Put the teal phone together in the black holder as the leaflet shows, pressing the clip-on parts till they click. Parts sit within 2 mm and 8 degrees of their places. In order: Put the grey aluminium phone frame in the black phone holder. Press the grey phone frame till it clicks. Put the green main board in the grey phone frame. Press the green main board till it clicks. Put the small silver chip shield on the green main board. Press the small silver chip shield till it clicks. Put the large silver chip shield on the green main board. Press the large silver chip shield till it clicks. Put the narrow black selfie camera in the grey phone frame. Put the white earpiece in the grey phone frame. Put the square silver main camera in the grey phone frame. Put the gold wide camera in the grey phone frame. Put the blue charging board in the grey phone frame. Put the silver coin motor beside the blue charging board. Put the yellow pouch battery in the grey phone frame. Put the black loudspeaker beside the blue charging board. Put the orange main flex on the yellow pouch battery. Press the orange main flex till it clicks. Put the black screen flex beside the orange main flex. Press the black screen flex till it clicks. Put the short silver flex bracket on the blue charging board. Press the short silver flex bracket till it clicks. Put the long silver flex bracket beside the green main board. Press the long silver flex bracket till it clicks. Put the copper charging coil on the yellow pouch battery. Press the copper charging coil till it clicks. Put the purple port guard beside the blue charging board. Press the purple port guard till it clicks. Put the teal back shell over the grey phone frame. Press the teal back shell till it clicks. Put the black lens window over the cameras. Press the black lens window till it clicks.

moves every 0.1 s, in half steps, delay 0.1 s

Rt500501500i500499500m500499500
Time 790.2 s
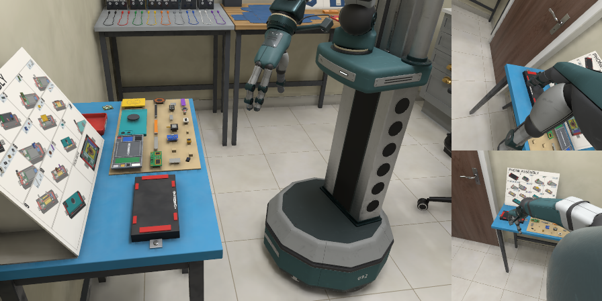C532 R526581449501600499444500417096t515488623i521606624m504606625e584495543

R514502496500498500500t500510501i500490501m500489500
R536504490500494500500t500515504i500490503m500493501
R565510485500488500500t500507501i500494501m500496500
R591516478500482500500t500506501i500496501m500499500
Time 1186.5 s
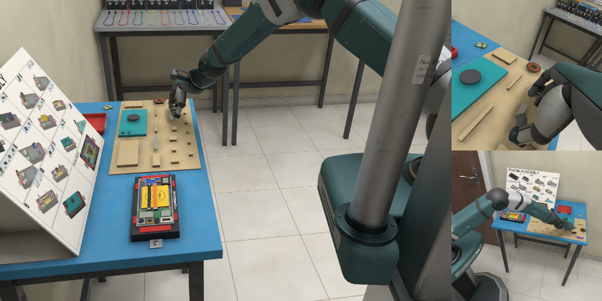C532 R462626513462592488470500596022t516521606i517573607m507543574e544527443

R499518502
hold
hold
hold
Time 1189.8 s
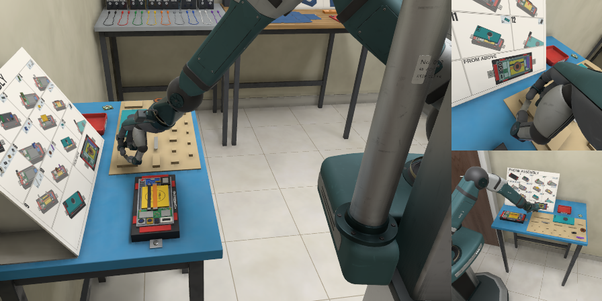C532 R444622441470592474434500575013t517526607i517566608m507544569e538511413

R511496363498478499500
R521498364498478499500
R527498366500476500500
R528496368500476500500
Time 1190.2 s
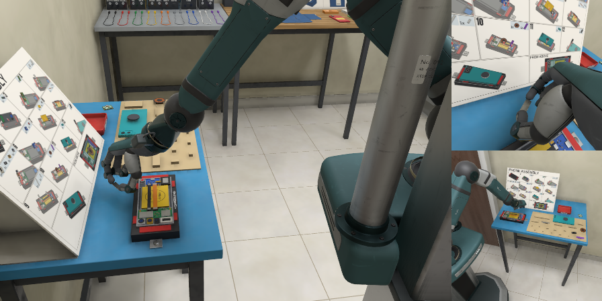C532 R446622413474592469423500564013t517526607i517566608m507544569e539507402

R526498382498480499500
R520498403498484499500
R513500433498488499500
R506500466
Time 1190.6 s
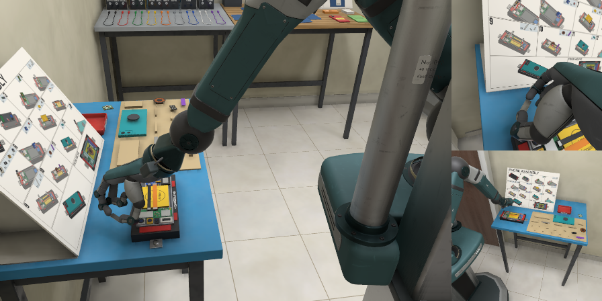C532 R452622389479591465414500551013t517526607i517566608m507544569e541504393

R502498488500498500500
hold
hold
hold
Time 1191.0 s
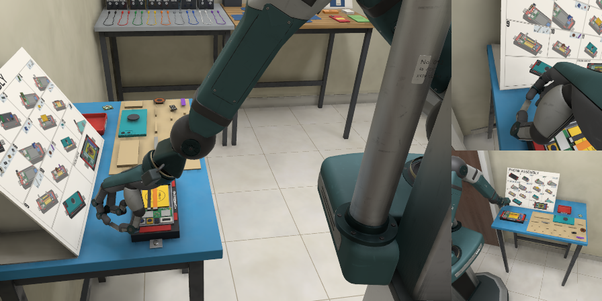C532 R452622385480591465413500549013t517526607i517566608m507544569e541504391

R500500500
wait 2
B504500497
B514500489
B529499479
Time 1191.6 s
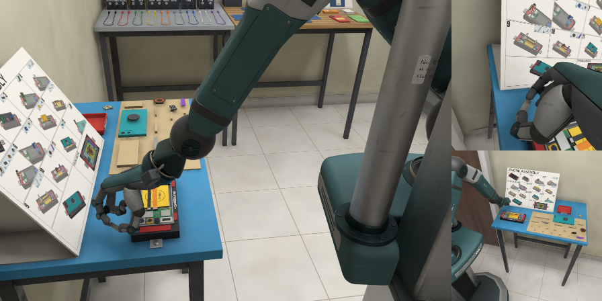C532 R452622385480592465413500549013t517526607i517566608m507544569e541504392

B543499469
B553498464
B558498461
R500498500 B557498461
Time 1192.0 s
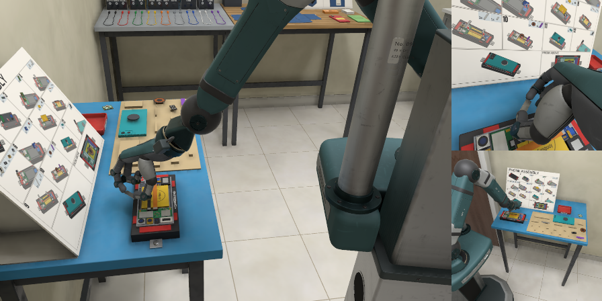C532 R455622414477591467417500556013t517526607i517566608m507544569e544504413

B551498465
B540499472
B526500483
R499500496
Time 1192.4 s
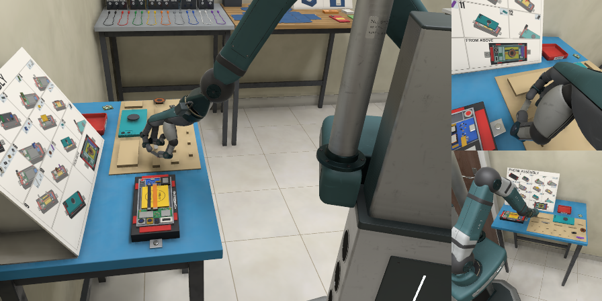C532 R461621451474591469424500565013t517526607i517566608m507544569e549504440

B506500504
B510500514
B519500525
R501500503 B527501535
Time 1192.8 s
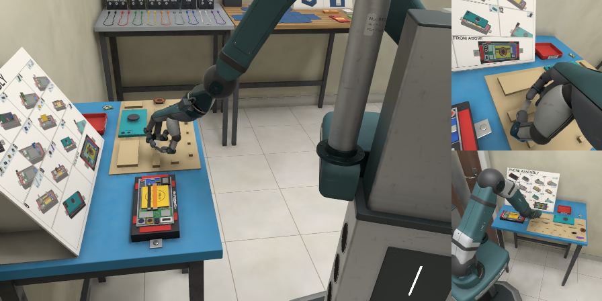C532 R461621453474592469423500564013t517526607i517566608m507544569e550504444

B534501545
B540502553
R500500500 B547502561
B552503567
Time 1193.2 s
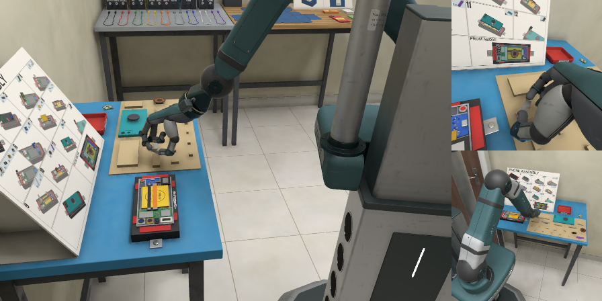C532 R460621449478591466416500554013t517526607i517566608m507544569e549504451

R500500500500500500500 B556504572
B559504577
B562505579
B564505581
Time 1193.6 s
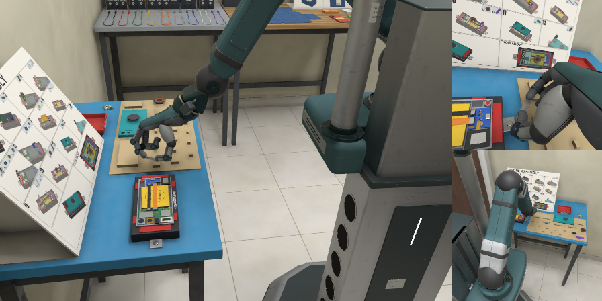C532 R459621441486591462406500535013t517526607i517566608m507544569e546504462

R501500498 B564505582
B564505581
B562505579
B560504575
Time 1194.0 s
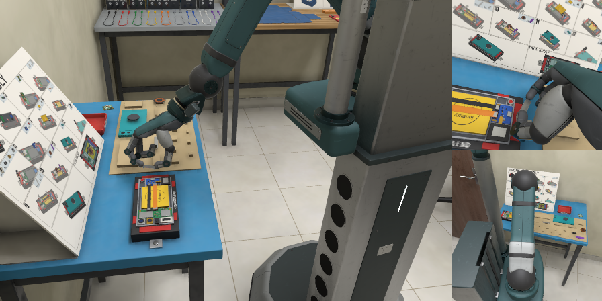C532 R460621433496591460401500511013t517526607i517566608m507544569e539504473

B556504571
R500500500 B551504566
B546503559
B540503550
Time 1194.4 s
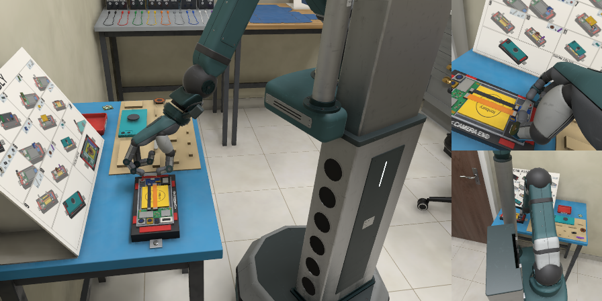C532 R462621426505591460401500489013t517526607i517566608m507544569e531504482

B534502543
R500500500 B527502533
B519501523
B511501513
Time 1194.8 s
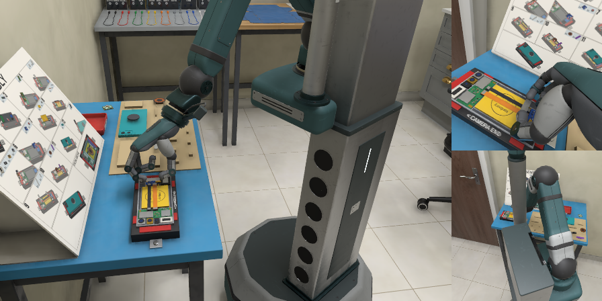C532 R464622422510591461403500476013t517526607i517566608m507544569e525504487

R500498500
hold
hold
hold
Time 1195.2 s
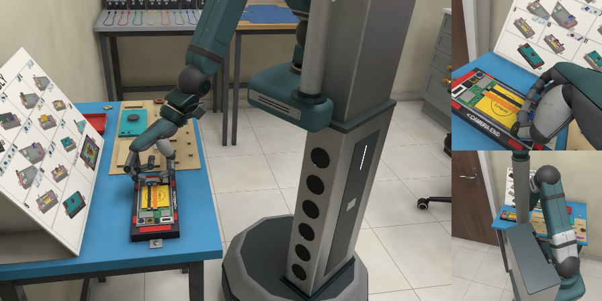C532 R464621422510591461403500475013t517526607i517566608m507544569e523504488

hold
hold
hold
hold
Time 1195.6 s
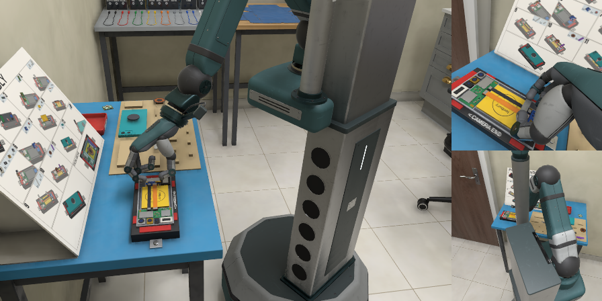C532 R464621421510591461403500474013t517526607i517566608m507544569e523504488

R495508509500502500500
R493514517
R493516515500502500500
R496512507
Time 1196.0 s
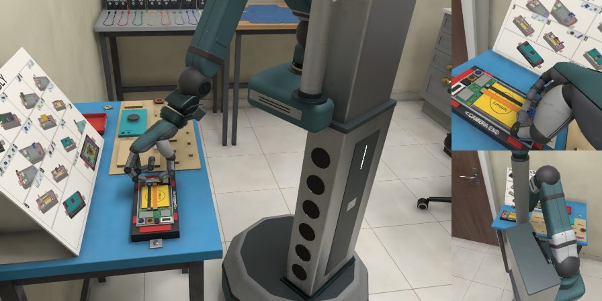C532 R463623423510592461403500475013t517526607i517566608m507544569e522504488

R499508502
hold
hold
hold
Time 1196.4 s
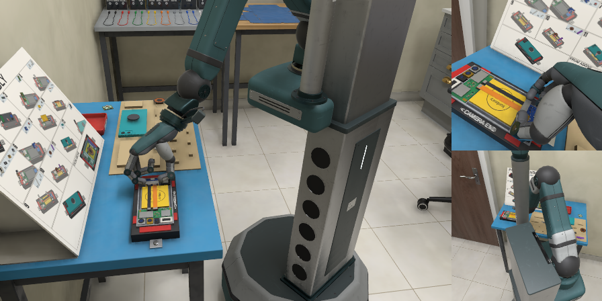C532 R463625424510592461403500476013t517526607i517566608m507544569e521505487

hold
hold
R499498502
hold
R499500502
hold
R499500502500500500500
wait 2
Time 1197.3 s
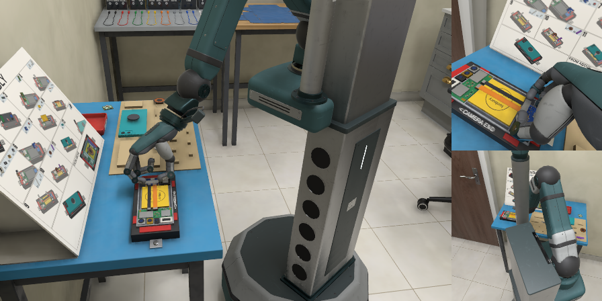C532 R463625424510592461403500476013t517526607i517566608m507544569e521505488

R500502500
R500506500
R500508500
hold
hold
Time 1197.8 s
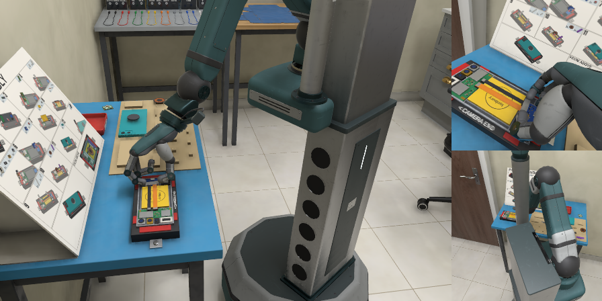C532 R463626424510592461403500476013t518526607i517565608m507544569e521506487

Rt499501500
Rt499500500i500499500
Rt500499500i500501500
Rt500496500i500504500
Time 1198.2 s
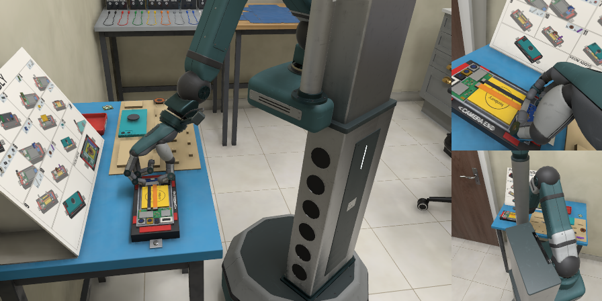C532 R463626424510592461403500476013t518526607i517565608m507544569e521506487

Rt500494501i500506500
Ri499504500
Rt499497500
hold
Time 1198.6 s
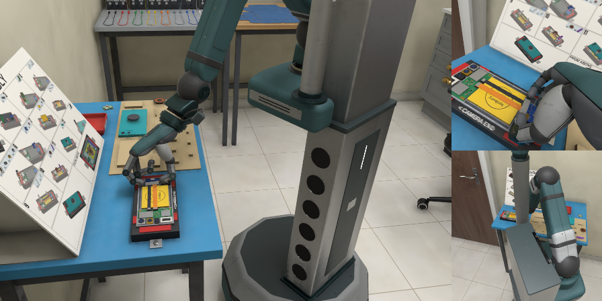C532 R463626424510592461403500476020t518522607i517571608m507544569e521506487

Rt499499499
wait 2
R500500500503494503500
R500500500506490506500
R500500500508488507500
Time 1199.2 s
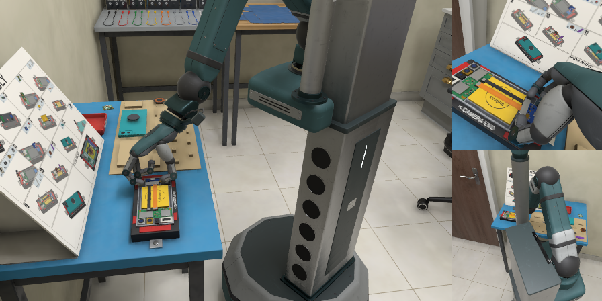C532 R463626424510592462403499474021t517520606i517571608m507544569e521506487

R500500500507490504500
Rt499500501
hold
hold
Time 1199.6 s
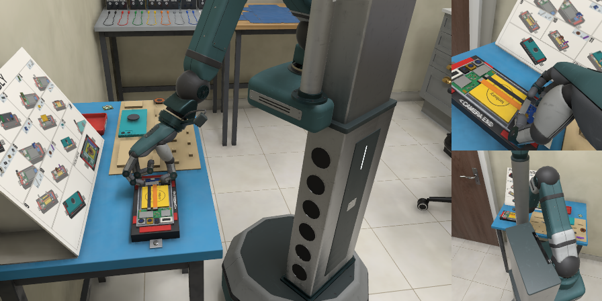C532 R463626424509594467405498468021t517520606i517571608m507544569e521506487

Rt500505500i501494500m499500506
hold
Rt500505500i501494500
Rt500503500i501494500
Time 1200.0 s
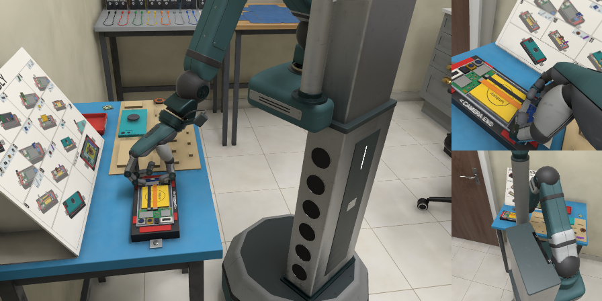C532 R463626424509594467405498468015t517524606i518566608m506543574e521505487

Rt500503500i501494500
Rt499499499i500498498
Rt500500499i500498498m500500497
hold
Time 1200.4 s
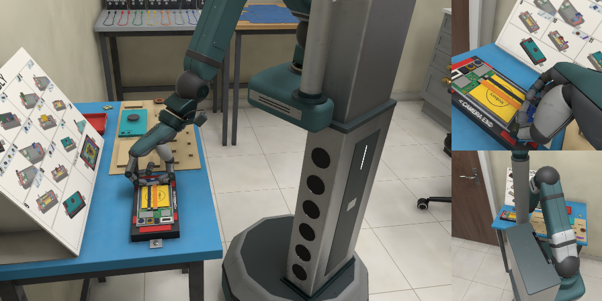C532 R463626424509594467405498468014t517525606i518564609m506543574e521505487

R502500501m501500497
Rm501500497
hold
hold
R500498500499504497500m500500499
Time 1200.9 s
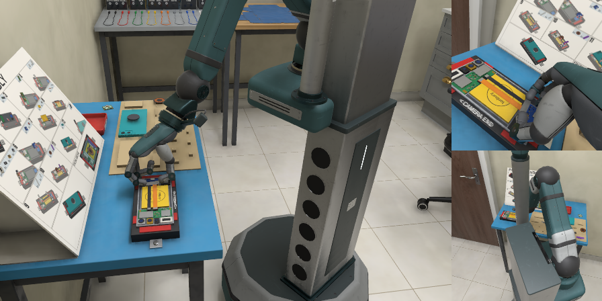C532 R463626424509594467405498468014t517525606i518564608m507543569e521506487

R499496502495508494500
R497494501494512492500
R497494501495514490500
R497496501496510492500t500502500i501496499
